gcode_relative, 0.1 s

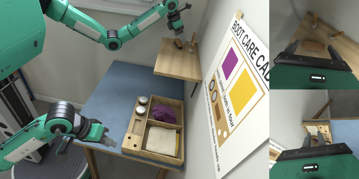R 551 -169 204, 59 22 -78, -81 17 -56, 24. L 749 511 354, 46 17 -87, 36 -93 0, 106. Base. Camera 667 -444 731, -12 74 -66, 97 23 7

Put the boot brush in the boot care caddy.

T2 G91 G1 X-0.1 Y-0.1 Z-2.7 A0.0 B0.0 C0.0 S102.9
